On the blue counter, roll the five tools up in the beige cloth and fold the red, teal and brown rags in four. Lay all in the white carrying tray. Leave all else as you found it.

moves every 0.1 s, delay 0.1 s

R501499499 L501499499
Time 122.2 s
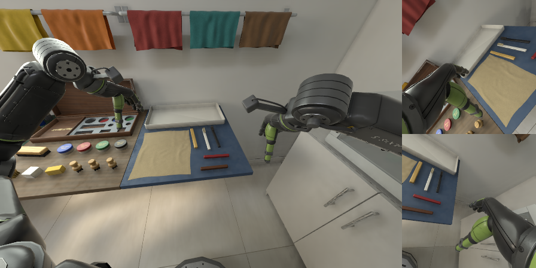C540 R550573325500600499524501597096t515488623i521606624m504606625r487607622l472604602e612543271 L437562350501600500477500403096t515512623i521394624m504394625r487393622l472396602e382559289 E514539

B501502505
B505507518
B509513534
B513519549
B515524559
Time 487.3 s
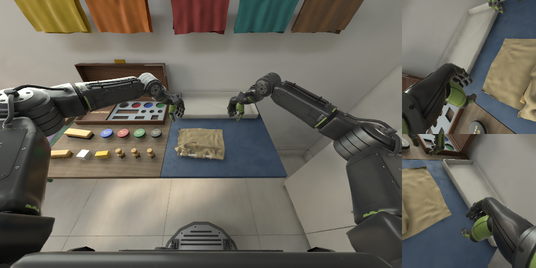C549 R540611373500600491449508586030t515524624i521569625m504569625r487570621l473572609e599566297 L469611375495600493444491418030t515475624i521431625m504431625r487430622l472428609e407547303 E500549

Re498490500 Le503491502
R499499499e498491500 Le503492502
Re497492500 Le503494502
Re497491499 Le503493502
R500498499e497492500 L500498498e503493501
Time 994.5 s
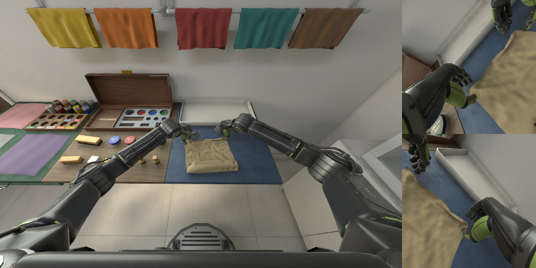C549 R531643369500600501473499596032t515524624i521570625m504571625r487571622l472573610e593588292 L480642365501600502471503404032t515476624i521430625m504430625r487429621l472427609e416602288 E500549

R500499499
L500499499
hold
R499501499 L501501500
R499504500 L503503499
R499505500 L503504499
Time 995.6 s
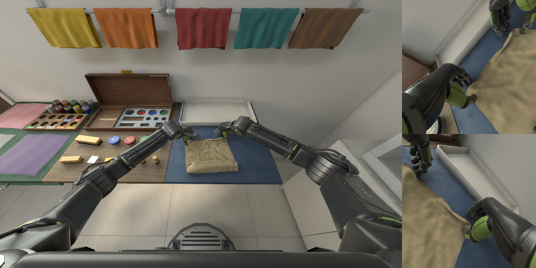C549 R531647370500600501473499596032t515524624i521570625m504571625r487571622l472573610e592590292 L481645366501600503472503404032t515476624i521430625m504430625r487429621l472427609e418603287 E500549

L499503499
R499500499 L499503499
R500500500
R500500500r500497500l500497500 Lr500503500l500503500
Rm500499500r500499500l500499500 Lt501496500i500502500m500502500r500506500l500506500
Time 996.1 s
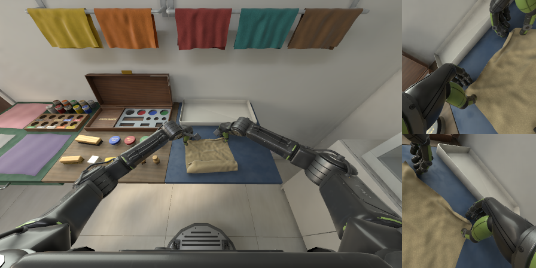C549 R531648370500600501473499596032t515524624i521570625m504571625r487571622l472573610e591590292 L481646366501600503472503404032t515477624i521430625m504430625r487429621l472428609e418604288 E500549

R500499499m500501500r500498500l500497500 L499503498t501491498i500504499m500503499
R500499498t500504500i500498500m500499500r500497500l500496500 Lt501487498i500506499m500504499
Rt500503500i500497500m500496500r500498500l501498500 L499503498t501488497i500506499m500504499r500502500l500502500
R500499498t500503500i500498500m500499500r500497500l501497500 L498502497t501492498
R501499497t500503500i500496500m500496500 L498501496t501495499i500504500m500503500r500503500l500503500
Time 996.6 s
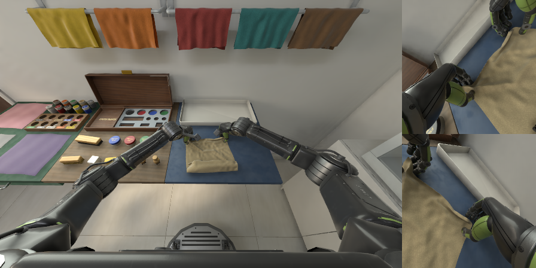C549 R531648370500600501473499596027t515526624i521568625m504568625r487567622l472569610e592590292 L481646366501600503472503404014t516464621i521437624m504435624r487436621l472434609e418604287 E500549

R501499496t500502500i500499500m501500500r500497500l500497500 L498501496t500497500
R500499496t500506499i500497500m500498500r500497500l500497500 L498501496t500497500i500504500m500503500r500503500l500503500
R500499497t500503500i500496500m500496500 L498501495t500497499i500504499m500503499r500503500l500503500
R500499497t500503500i500495500r500496500l500496500 L499501495t500497499m500503499r500503500l500503500
R500499497t500502501i500495500m500495500 L499501495t500497500i500503499m500503500
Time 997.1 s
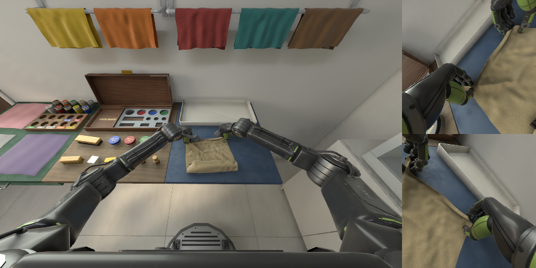C549 R531648368500600501473499596017t515532624i521563625m504565625r487563622l473564610e593591291 L480646364501600503472503404004t516459620i521441624m504439624r487440621l472438609e417604286 E500549

R501499496t500502500i500495500m500495500r500496500l500496500 L498501496
R501499496t500503500m500495500 L498501496r500502500l500501500
R501500497t500504500i500496500m500495500r500496500l500497500 L499501496t500498500i499503500m500502500l500502500
R500500497m500496500 L499501496t500497499r500502500
R500499497t500503500i500495500m500495500r500494500l500494500 Li500504500r500502500l500502500
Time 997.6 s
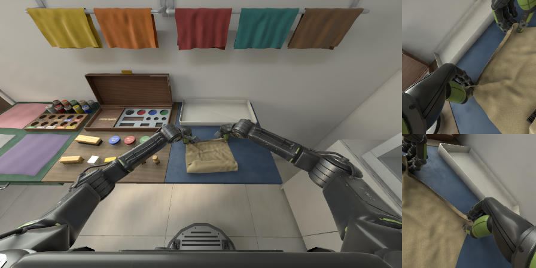C549 R532648367500600501473499596006t516536624i521557626m504557625r487557622l472559610e594591290 L480646363501600503472504404000t516457621i521442624m504442624r487443621l472441609e416605286 E500549

Rt500504500i500495500m500495500r500494500l500494500e501497501 L498501497t500496499i500504499m500502500l500502500
R500499498i500494500m500495500r500494500l500494499 Lr500502500
Rt500504500i500494499m500495500r500494500l500494499 Li500505499l500502500
R500500499t499505500i500494498m500495500 L499502498t500496499m501502500r500502500
Rt500506500m500495500 Lt500495499
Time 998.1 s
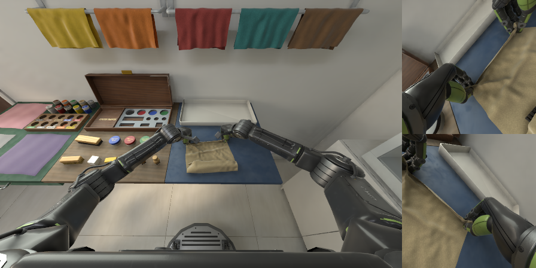C549 R532648366500600501473499596000t515539625i522552626m504551626r487548622l472550609e594590290 L480646363501600503472504404000t516456621i521443625m504444624r487446621l472444609e416605285 E500549

R500500499t500506498m500498499 Lt500495498i500506498m500502499l500501500
Rt501512496i499491497m501497498 Lt500494498m500502499r500501500l500502500
Rt501517494i498488496m501495497 Li499507498r500501500
Rt501517493i498488495
hold
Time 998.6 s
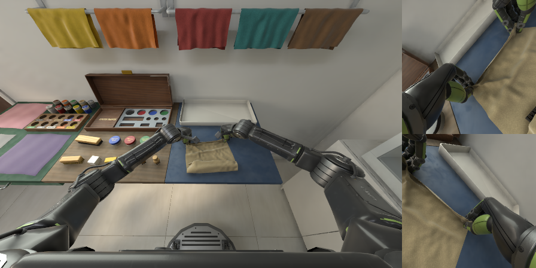C549 R532648367500600501473499596000t515540625i522551626m504549626r487547622l472549609e594590291 L480646363501600503472504404000t516456622i521443625m504446624r487447621l472446609e416605285 E500549

Lr500501500
Lm500502500
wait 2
R500496499 L499498497t501493498i500507498l500501500
R500491498 L499494496
R500487497 L500490496r500501500e497495503
R501486496 L500486496t501492497i500508497m500502499l500501500
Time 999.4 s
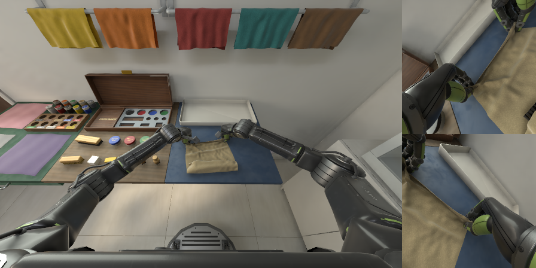C549 R532646366500600501473499596000t515540625i522551626m504549626r487547622l472549609e595590290 L480645362501600503472503404000t516456622i521443625m504446624r487448621l472447609e415605285 E500549

R501486495501500500500 L500486495501500500500
R501486494502500501500 L501486494502500499500
R501485493504500501500 L501486493503500499500
R502487492505500501500 L501487492504500499500
R501489492504500501500 L500489493504500499500
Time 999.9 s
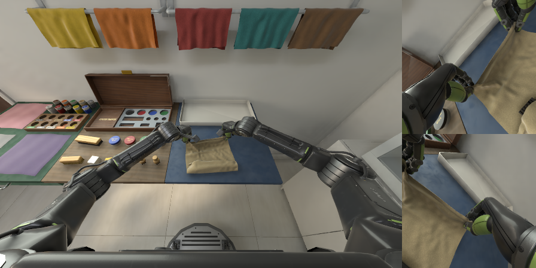C549 R533639364499600505473495596000t515541625i522551626m504549626r487547622l472549609e598588289 L480639359502600506472506404000t516456622i522443625m504447624r487449621l473448609e413603285 E500549

R500491494504500501500 L500492495503500499500
R500494497 L500495497
hold
hold
L500499499
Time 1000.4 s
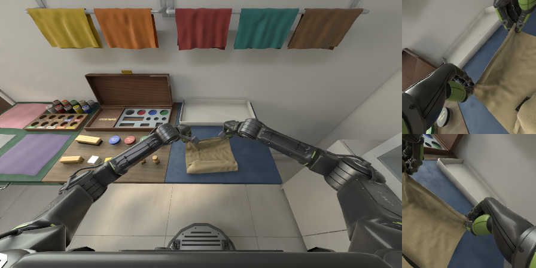C549 R533636362497599510473489596000t515541625i522551626m504549626r487547622l472549609e601588286 L481635357503599510472510405000t516456622i522443625m504447624r487449621l473448609e411604284 E500549

hold
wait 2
L501499498
hold
L500499499
hold
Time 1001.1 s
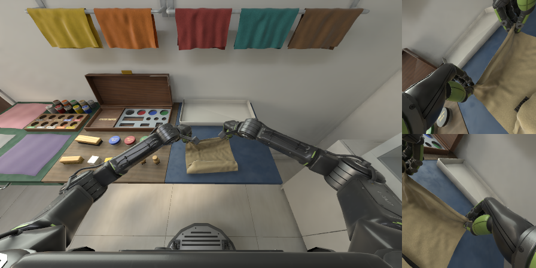C549 R533636362497599510473490596000t515541625i522551626m504549626r487547622l472549609e601588286 L481635357503599510472510405000t516456622i522443625m504447624r487449621l473448609e411604284 E500549

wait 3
R501492493502500501500 L500493494502500499500
R501485488504500501500 L501488489504500499500
R502481483505500501500 L501484485505500499500
R501479481505500502500 L501482484506500498500
R502479481505500502500 L501484483506500498500
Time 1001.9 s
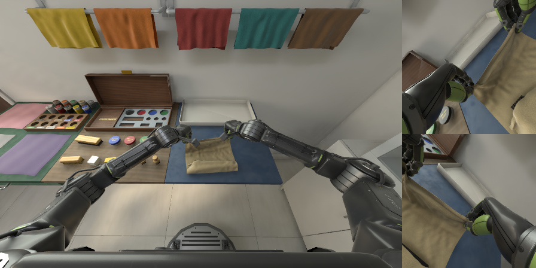C549 R533631358496599515473485595000t515541625i522551626m504549626r487547622l472549609e605587283 L481631353504599515472515405000t516456622i522443625m504447624r487449621l473448609e409604282 E500549

R502482481505500501500e513494490 L501486482505500498500
R501486480505500501500 L502488482505500498500
R501488479505500501500 L501491482505500499500
R501490478505500501500 L501492480504500499500e494501492
R501491478505500501500 L501493480504500499500
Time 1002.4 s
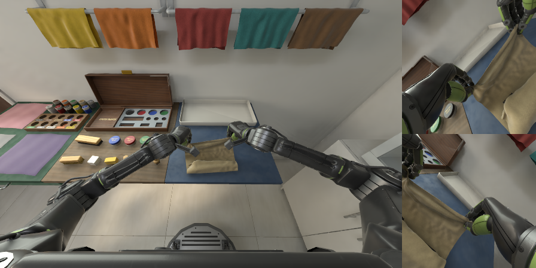C549 R534622348493597525474475593000t515541625i522551626m504549626r487547622l472549609e612585277 L482624345507596525473526407000t516456622i522443625m504447624r487449621l473448609e406606277 E500549

R501492479504500502500 L501494481504500499500
R501493480503500502500i498489496 L501495482504500499500
R501494483503500501500 L501495485503500499500
R500495487503500500500 L500497488502500499500
L500498493
